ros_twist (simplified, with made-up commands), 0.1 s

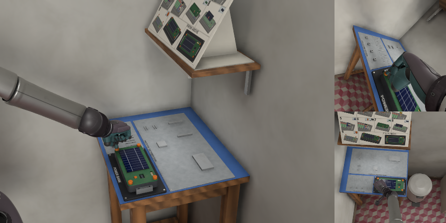R 519 61 55, 19 9 -98, 87 45 21, 0, tips 21 44 80, 18 45 124, 6 44 75, -10 40 66, -23 38 60. Base. Camera -9 -928 771, 53 71 -47, 80 -60 0

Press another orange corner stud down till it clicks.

twist: {linear: {x: -0.011, y: 0.000, z: -0.005}, angular: {x: 0.00, y: 0.00, z: 0.00}}
gripper: {position: 0.000}
thumb: {thumb_x: 0.000, thumb_y: 0.000, thumb_z: 0.000}
index: {index_x: 0.000, index_y: 0.000, index_z: 0.000}
middle: {middle_x: 0.000, middle_y: 0.000, middle_z: 0.000}
ring: {ring_x: 0.000, ring_y: 0.000, ring_z: 0.000}
little: {little_x: 0.000, little_y: 0.000, little_z: 0.000}
cmd_vel: {linear: {x: 0.000, y: 0.000}, angular: {z: 0.00}}
